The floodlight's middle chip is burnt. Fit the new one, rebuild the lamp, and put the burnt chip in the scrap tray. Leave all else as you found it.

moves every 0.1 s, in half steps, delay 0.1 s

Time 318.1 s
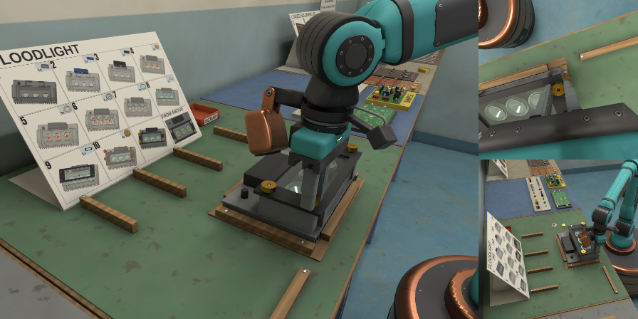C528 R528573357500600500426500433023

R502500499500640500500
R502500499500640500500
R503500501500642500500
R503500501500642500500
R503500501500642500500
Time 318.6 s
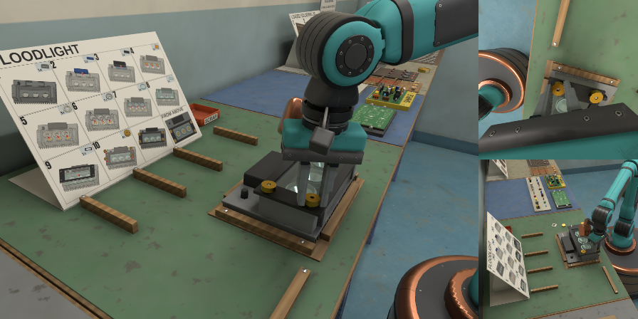C528 R528573357500600500401500516023

R502500499500642500500
R502500499500620500500
R502500499500578500500
hold
hold
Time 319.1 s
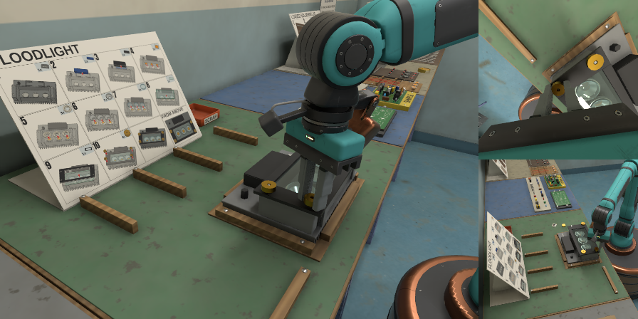C528 R528573357500600500453500589023

hold
hold
R503500501500496500510
R503500501500484500509
R504498501500444500500
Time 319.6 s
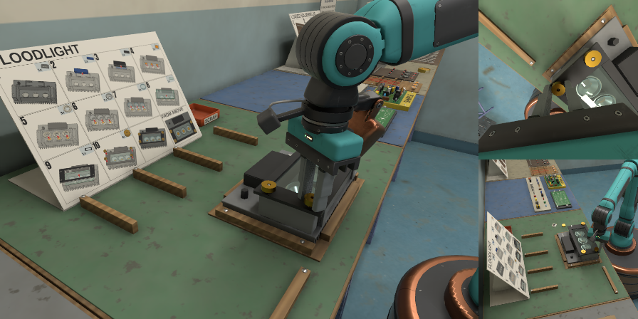C528 R528574357500600500456500590033

R504496499501402502500
R504496499501372502500
R502496499501360502500
R502496499500358500500
R502496499500356500500
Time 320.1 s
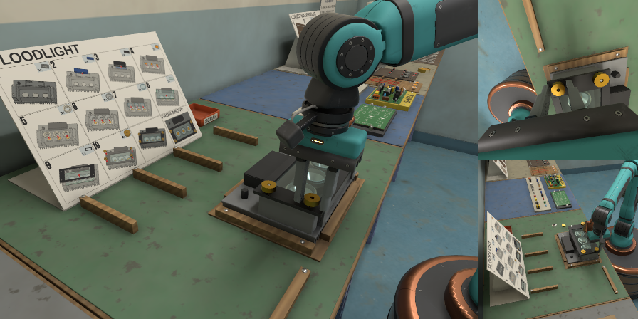C528 R528574357500600500410500544032

R502496499500356500500
R502496499500356500500
R503498501501356502500
R503498501501356502500
R504496501500356500500
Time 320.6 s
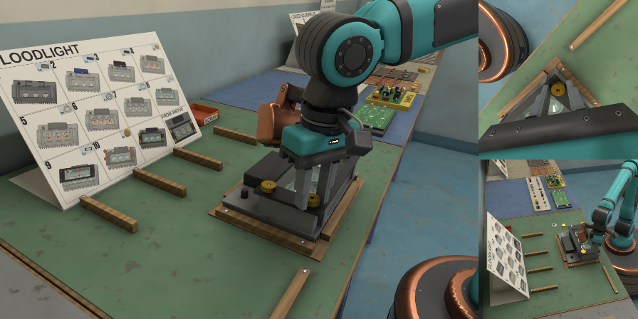C528 R528574357500600500417500445032

R504496499500356500500
R502496499500356500500
R502498499498356501500
R503498501498354501500
R503498501500354500500
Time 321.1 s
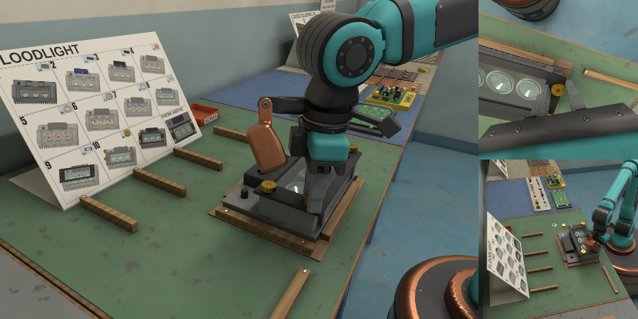C528 R528574357500600500506500400032

R502496499500356500500
R502496499500356500500
R502496499500356500500
R502498499500356500500
R502498499500356500500
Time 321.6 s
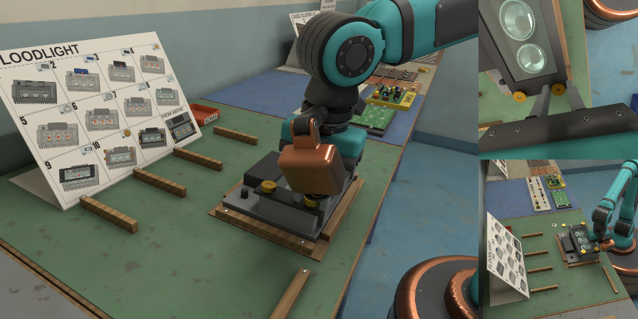C528 R528573357500600500589500455032

R502498499500356500500
R503496501500356500500
R503496501500356500500
R502496499500356500500
R502496499500354500500
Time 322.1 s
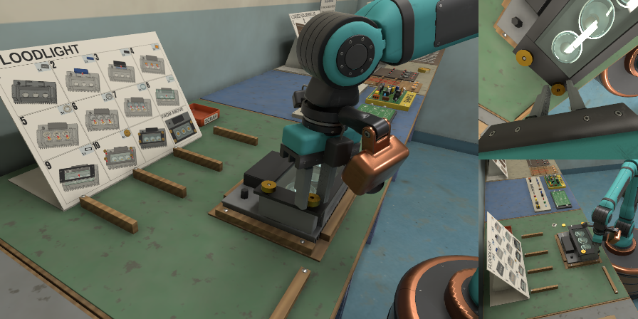C528 R528573357500600500584500555032

R502498499500356500500
R504498499500388500500
R504498499500434500500
hold
hold
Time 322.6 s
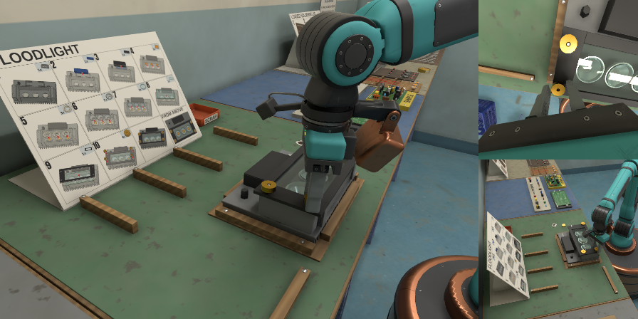C528 R528573357500600499509501600032

hold
hold
R503496501500506500468
R503496501500518500500
R503496501500558500500
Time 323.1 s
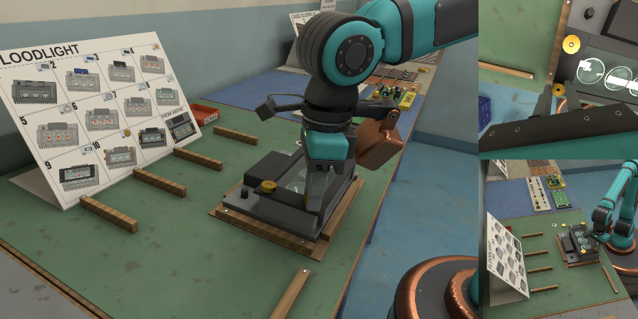C528 R528573357500600499509501600025

R503498501500598500500
R502498499500628500500
R502498499500640500500
R503498501500644500500
R503498501500644500500
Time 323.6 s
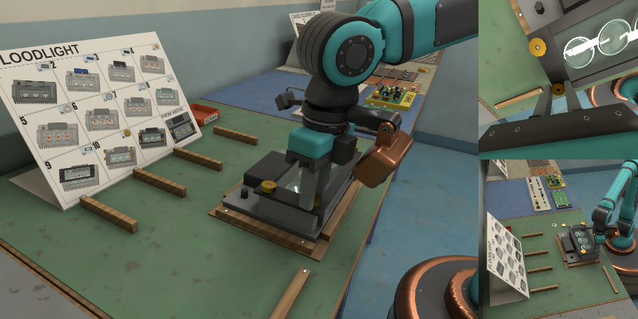C528 R528573357500600500575500567024

R503498501500644500500
R503498501500644500500
R503498501500644500500
R503498501500644500500
R503498501499644498500
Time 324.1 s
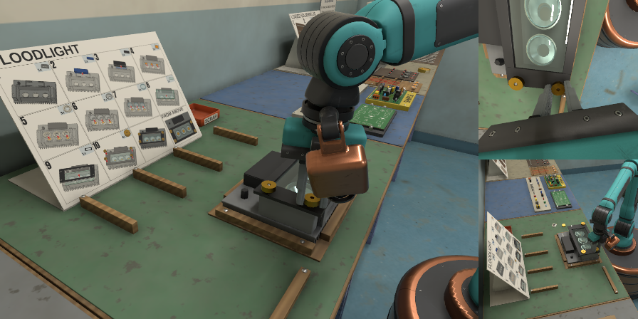C528 R528573357499600500595500469024

R503498501499644498500
R503498501500644500500
R503496501500646500500
R503496501500646500500
R503496501500644500500
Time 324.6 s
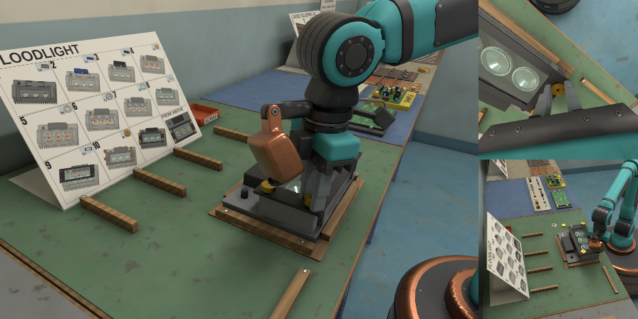C528 R528574357500600500521500402024

R503496501500644500500
R503496501500644500500
R503496501500644500500
R502496499500644500500
R502496499500644500500
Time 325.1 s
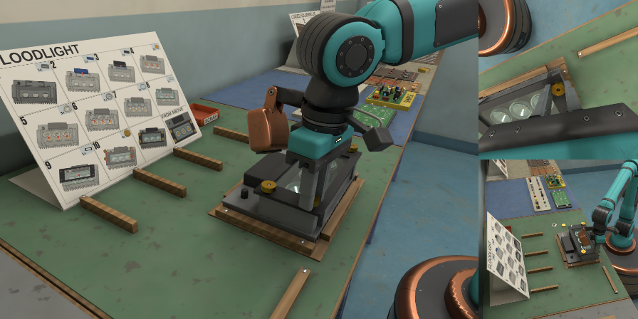C528 R528574357500600500426500433024

R502496499500646500500
R502496499500646500500
R503496501500646500500
R503496501500644500500
R503496501500644500500
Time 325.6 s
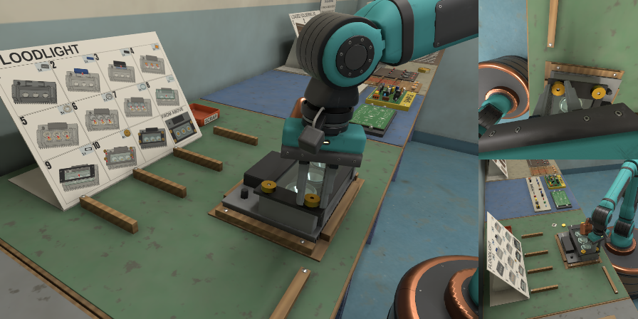C528 R528574357500600500409500540024

R502496499500642500500
R502496499500612500500
R502496499500566500500
hold
hold
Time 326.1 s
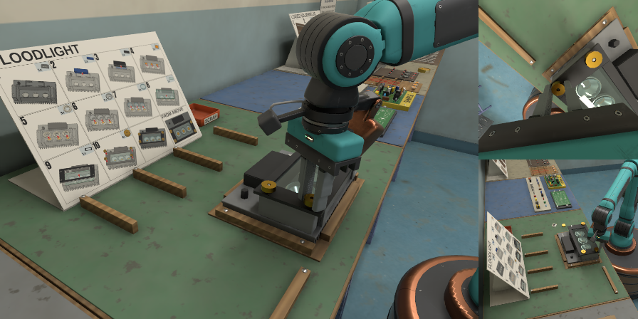C528 R528574357500600500455500589024

hold
hold
R502496499500494500510
R502496499500482500508
R503498501500444500500
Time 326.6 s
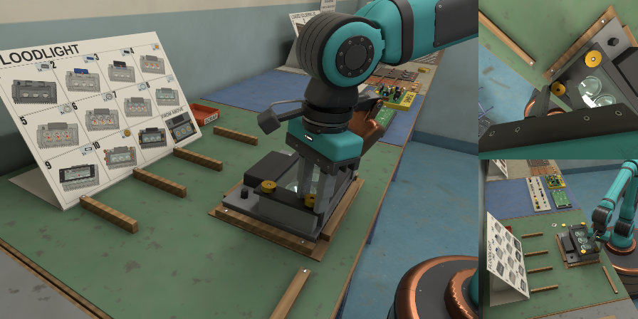C528 R528573357500600500453500588032

R503498501500404500500
R503498501500374500500
R502498499500360500500
R504498499501356502500
R504496499501356502500
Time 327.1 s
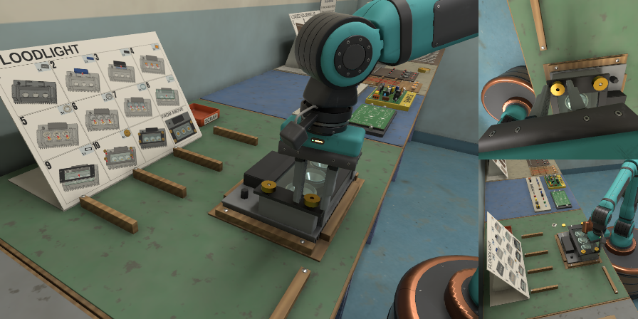C528 R528574357500600500403500525032

R504496499501356502500
R502496499500356500500
R502498499500354500500
R503498501500356500500
R503498501498356501500
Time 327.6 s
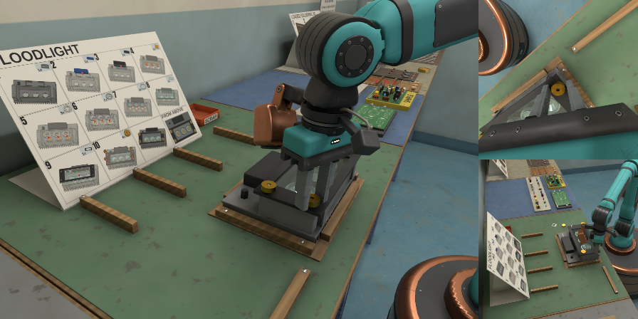C528 R528574357500600500430500428032

R503498501498356501500
R502498499500356500500
R502496499500356500500
R504496499500356500500
R503496501498354501500
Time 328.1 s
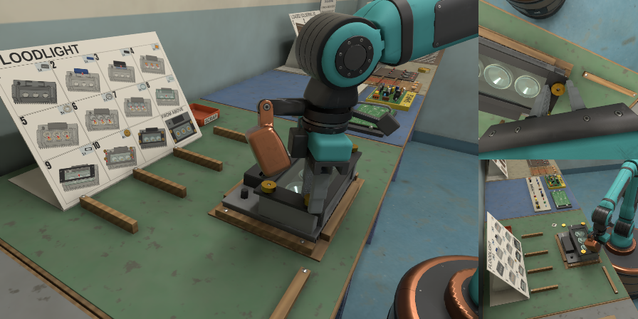C528 R528574357500600500526500404032

R503498501498354501500
R502498499500356500500
R502498499500356500500
R502498499500356500500
R502496499500356500500
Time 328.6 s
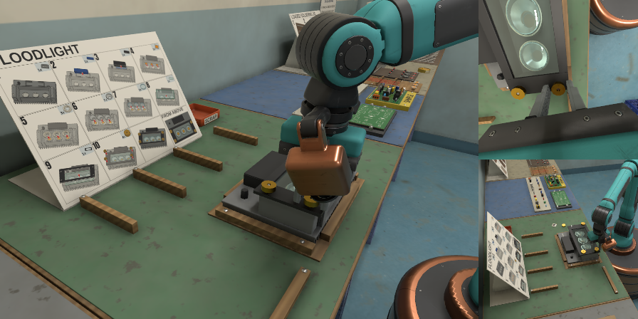C528 R528574357500600500594500465032

R502496499500356500500
R504496499500356500500
R504498501500356500500
R503498501500356500500
R502498499500356500500
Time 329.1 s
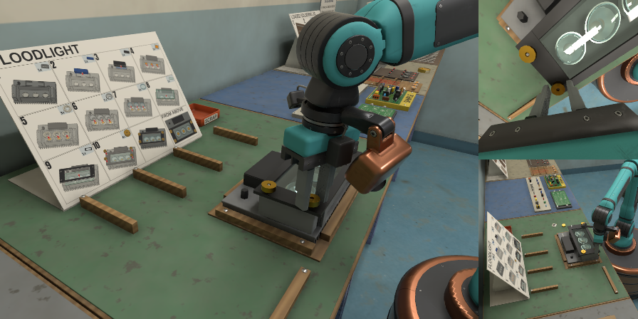C528 R528574357500600500577500563032

R502498499500356500500
R502498499500388500500
R502498499500434500500
hold
hold
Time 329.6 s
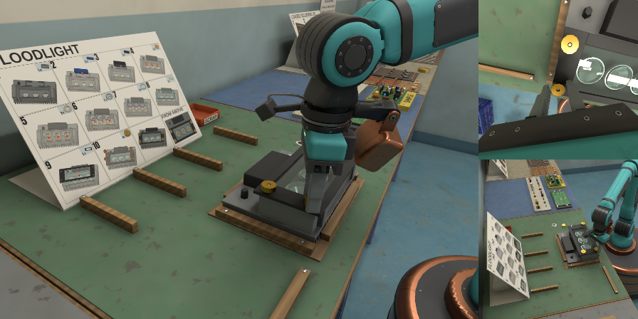C528 R528574357500600500509500600032

hold
hold
R504496501500506500468
R504496501500518500500
R503496501500556500500
R503496501500596500500
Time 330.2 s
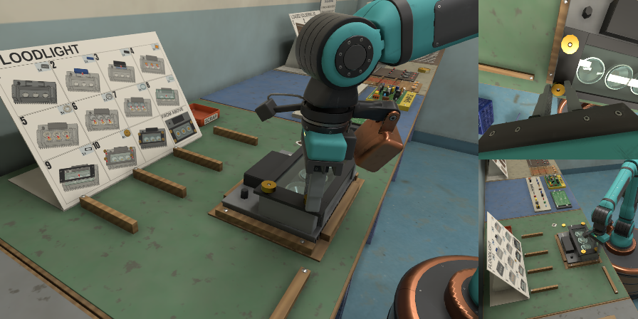C528 R528574357500600500518500598024

R503496501500628500500
R502496499500640500500
R502496499500644500500
R502496499500644500500
R502496499500644500500
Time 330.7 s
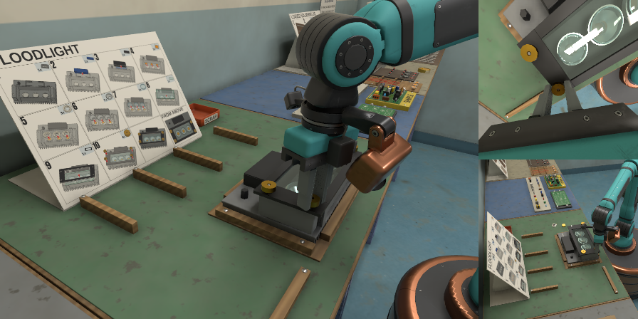C528 R528574357500600500587500550024

R502496499500644500500
R502496499500644500500
R502496499500644500500
R502496499500644500500
R502496499500646500500
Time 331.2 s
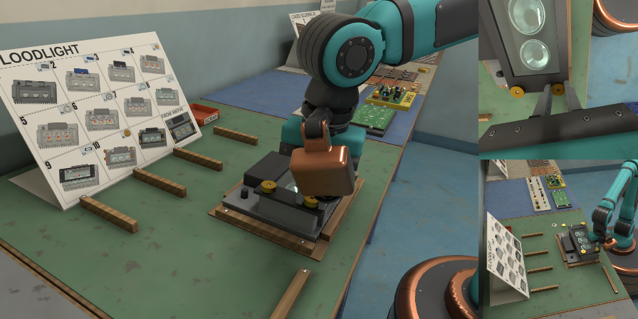C528 R528574357500600500581500442024

R502496499500646500500
R502496499500644500500
R502496499500644500500
R502496499500644500500
R502496499500644500500
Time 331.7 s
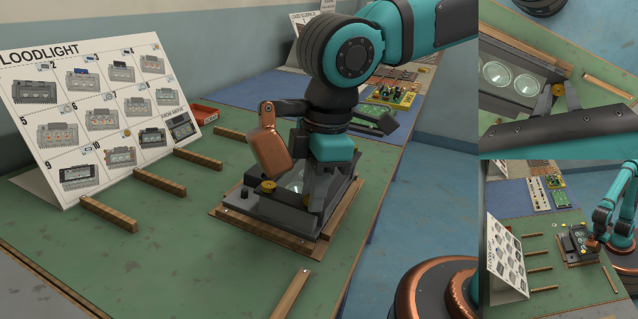C528 R528574357500600500500500400024

R502496499500644500500
R503496501500644500500
R503496501500646500500
R503496501500646500500
R503496501500646500500
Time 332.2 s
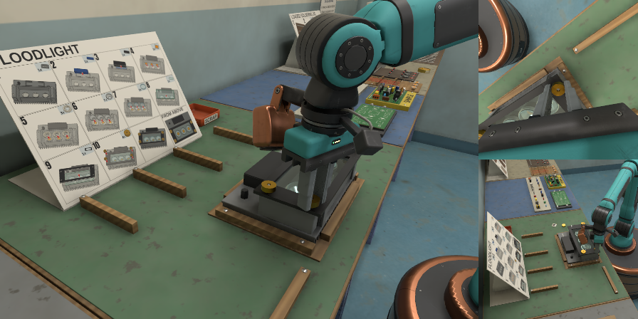C528 R528574357500600500409500459024

R503496501500644500500
R503496501500644500500
R503496501500644500500
R503496501500644500500
R503496501500644500500
